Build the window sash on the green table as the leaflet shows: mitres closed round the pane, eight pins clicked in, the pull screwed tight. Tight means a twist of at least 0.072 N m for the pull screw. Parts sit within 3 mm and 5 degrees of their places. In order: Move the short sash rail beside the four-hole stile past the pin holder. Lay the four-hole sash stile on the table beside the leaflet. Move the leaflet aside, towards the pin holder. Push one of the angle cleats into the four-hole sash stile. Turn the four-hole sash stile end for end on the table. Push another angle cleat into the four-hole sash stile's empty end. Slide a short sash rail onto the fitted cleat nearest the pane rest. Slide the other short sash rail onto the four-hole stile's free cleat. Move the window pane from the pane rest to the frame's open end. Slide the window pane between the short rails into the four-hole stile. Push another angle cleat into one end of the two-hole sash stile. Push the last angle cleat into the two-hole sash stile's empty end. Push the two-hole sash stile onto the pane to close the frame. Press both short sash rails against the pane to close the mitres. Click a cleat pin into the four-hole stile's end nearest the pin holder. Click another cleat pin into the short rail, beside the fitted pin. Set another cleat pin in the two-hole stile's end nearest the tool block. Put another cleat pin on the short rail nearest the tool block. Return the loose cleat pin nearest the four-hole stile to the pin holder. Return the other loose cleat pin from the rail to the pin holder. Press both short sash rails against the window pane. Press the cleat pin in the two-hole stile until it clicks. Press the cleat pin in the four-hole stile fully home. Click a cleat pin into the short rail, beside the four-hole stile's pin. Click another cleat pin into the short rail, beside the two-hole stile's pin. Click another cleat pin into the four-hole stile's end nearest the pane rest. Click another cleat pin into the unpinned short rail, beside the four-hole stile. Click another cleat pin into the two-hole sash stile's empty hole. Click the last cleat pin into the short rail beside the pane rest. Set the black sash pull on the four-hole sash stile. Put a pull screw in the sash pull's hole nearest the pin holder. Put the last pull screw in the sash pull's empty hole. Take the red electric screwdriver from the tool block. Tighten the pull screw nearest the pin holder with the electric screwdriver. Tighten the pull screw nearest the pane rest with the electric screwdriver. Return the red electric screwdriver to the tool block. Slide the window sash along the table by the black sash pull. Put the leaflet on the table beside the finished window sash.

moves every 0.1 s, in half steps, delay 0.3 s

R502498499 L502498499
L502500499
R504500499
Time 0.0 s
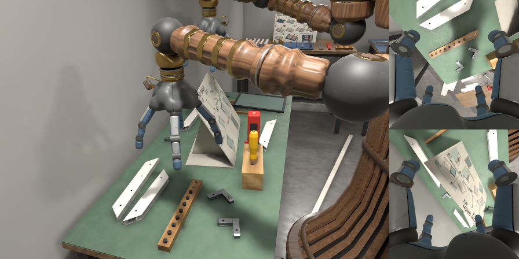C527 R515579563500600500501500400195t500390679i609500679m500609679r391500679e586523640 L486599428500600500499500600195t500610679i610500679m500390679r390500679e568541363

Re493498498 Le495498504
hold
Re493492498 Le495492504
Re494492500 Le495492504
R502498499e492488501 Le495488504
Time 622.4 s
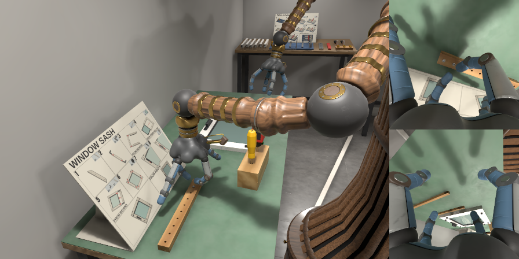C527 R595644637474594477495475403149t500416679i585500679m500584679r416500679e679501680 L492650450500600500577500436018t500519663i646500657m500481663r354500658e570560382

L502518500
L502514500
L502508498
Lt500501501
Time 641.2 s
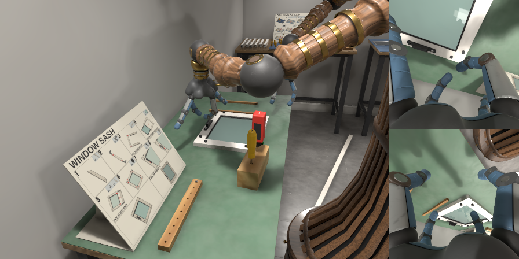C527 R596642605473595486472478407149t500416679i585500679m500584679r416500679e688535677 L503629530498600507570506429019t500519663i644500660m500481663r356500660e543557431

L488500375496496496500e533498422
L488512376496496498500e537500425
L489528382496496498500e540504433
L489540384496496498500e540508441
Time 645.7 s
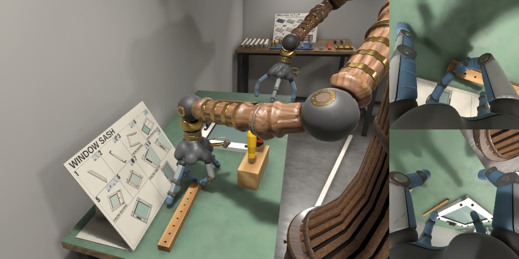C527 R595642605473595486472478407149t500416679i585500679m500584679r416500679e688535677 L495657457500600500576500435012t500516660i627500673m500485660r368500669e569565387

L502488500t500497502m500502503
Lt500496501m500504501
Lt500496500m500505500
Lt500495500m500505500
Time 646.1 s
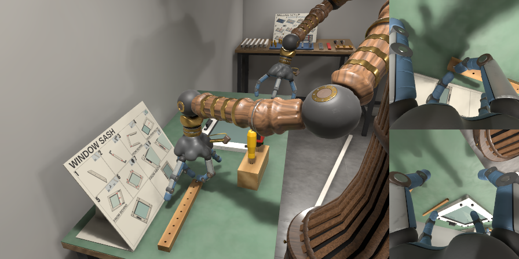C527 R596642605473595486472478407149t500416679i585500679m500584679r416500679e688535677 L495653457500600500576500435010t500515662i638500664m500486662r359500662e568563386

Lt500495500m500505500
Lt500502500m500498500
Lt500509500m500491499
Lt500510500m500490499
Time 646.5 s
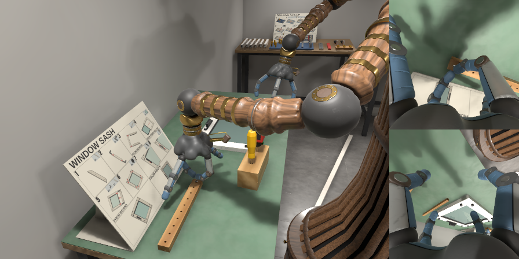C527 R596642605473595486472478407149t500416679i585500679m500584679r416500679e688535677 L495653457500600500576500435000t500510663i644500659m500490663r354500657e568562386

Lt500507500i502500498m500492500
hold
hold
Li503500497
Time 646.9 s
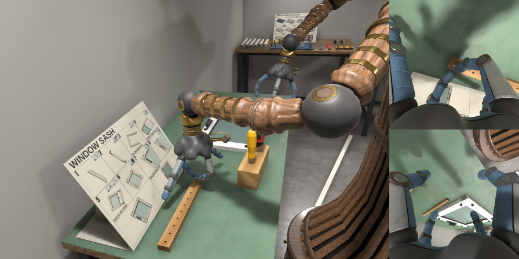C527 R596642605473595486472478407149t500416679i585500679m500584679r416500679e688535677 L495653457500600500576500435012t500516663i644500659m500485662r354500657e568562386

L502510498
L504522496
L504526496
L502522498
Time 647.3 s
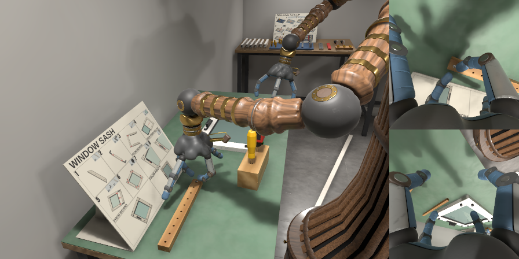C527 R596642605473595486472478407149t500416679i585500679m500584679r416500679e688535677 L495653457500600500576500435019t500519663i644500660m500481663r354500657e568562386

L502512500
hold
hold
hold
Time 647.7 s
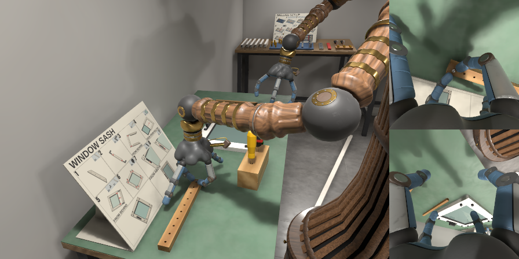C527 R596642605473595486472478407149t500416679i585500679m500584679r416500679e688535677 L495657457500600500576500435018t500519662i644500660m500481662r354500657e569565387

Lt500501502m500499502
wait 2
Lt500497501i502500498m500503501
Lt500496501m500504501
Lt500496501
Lt500496501m500504501
Lt500496501m500504501
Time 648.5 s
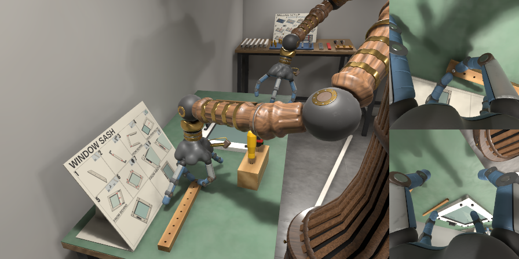C527 R596642605473595486472478407149t500416679i585500679m500584679r416500679e688535677 L495657457500600500576500435014t500517662i643500660m500483662r354500657e569565387

Lt500496501m500504501
Lt500501501m500499501
Lt500499499i502500498m500502498r503500503
Lt500499498i497500502m500504497r507500506
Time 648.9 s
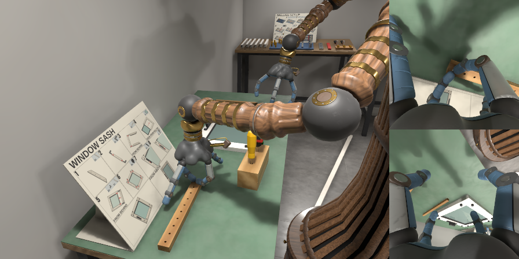C527 R596642605473595486472478407149t500416679i585500679m500584679r416500679e688535677 L495657457500600500576500435004t500511662i642500661m500488662r354500657e569565387

Lt500498499i494500504r508500506
Li494500504r508500506
Li498500502r508500506
L502502498i501500499r508500505
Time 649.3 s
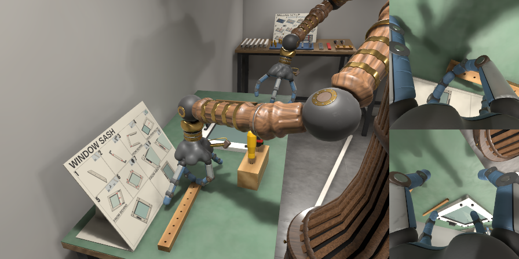C527 R596642605473595486472478407149t500416679i585500679m500584679r416500679e688535677 L495658457500600500576500435003t500511661i638500664m500488661r358500661e569565387

L502498498i502500498r508500505
L502494498r508500505
L502490498i496500503r506500504
L502490500i493500504r506500504
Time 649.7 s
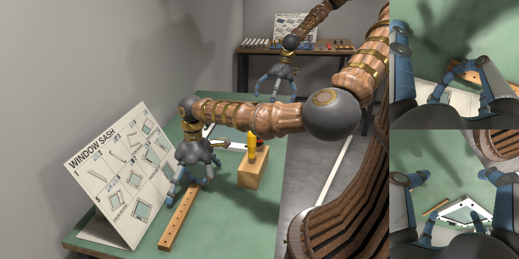C527 R596642605473595486472478407149t500416679i585500679m500584679r416500679e688535677 L495657457500600500576500435003t500511662i632500669m500488661r369500668e569565387

Li495500503r505500503
Li499500501
L502498498i497500501
Li498500501
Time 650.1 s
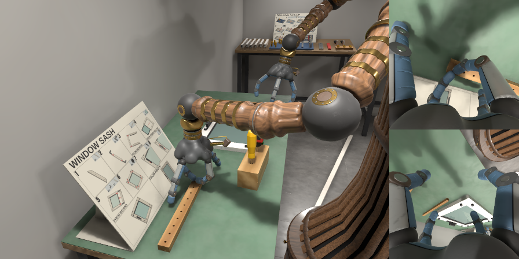C527 R596642605473595486472478407149t500416679i585500679m500584679r416500679e688535677 L495656457500600500576500435002t500511662i627500672m500489662r376500673e569564386

Lt500497498i501500499
Li498500501
L502494500
L502482500i497500501
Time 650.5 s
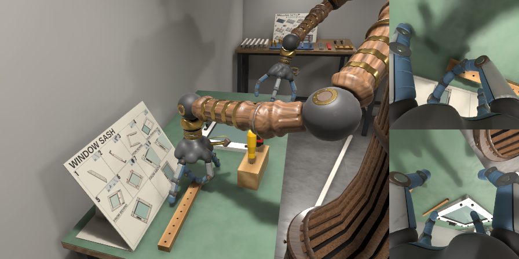C527 R596642605473595486472478407149t500416679i585500679m500584679r416500679e688535677 L495656457500600500576500435002t500511662i625500673m500489662r378500674e569564386

L502468502
L505452510502498500500i498500501e488478497
L506446532502494500500
L510454565500486500500
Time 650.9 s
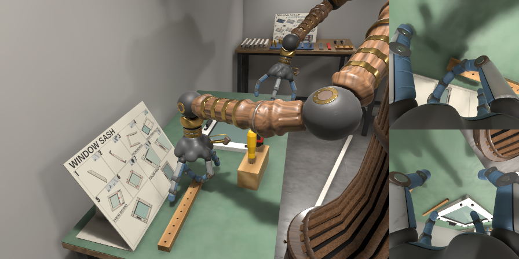C527 R596642605473595486472478407149t500416679i585500679m500584679r416500679e688535677 L495653457500600500576500435002t500511662i622500674m500489662r379500674e569564386

L518466591500482498500
L518470601500482500500e459504557
L516474601500482500500e458500561
L516476601500480500500e460504567
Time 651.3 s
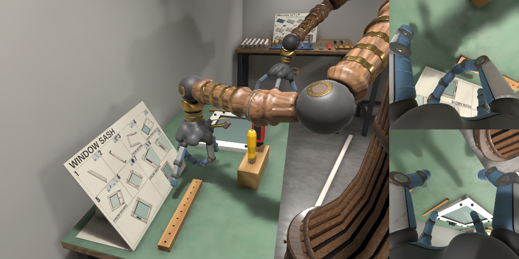C527 R596642604473595486472478407149t500416679i585500679m500584679r416500679e688535677 L497643467500600500581500441002t500511662i621500675m500489662r379500674e566561387

L518480601500480500500e462508573
L518484601500482500500e467510574
L519490603502482500500e469510578
L519492603502480500500e471508582
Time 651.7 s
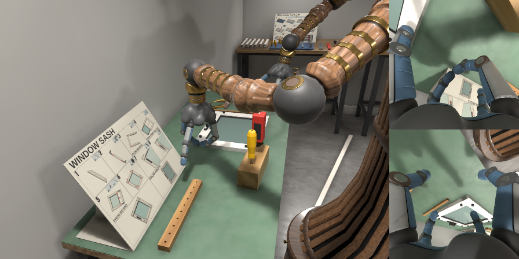C527 R596642605473595486472478407149t500416679i585500679m500584679r416500679e688535677 L500638490500600500589500454002t500511662i621500675m500489662r379500674e557561400

L518496601500480502500e473508584
L518498601500482502500e477508588
L518502601502482500500e482508589
L516504601502480500500e486504591
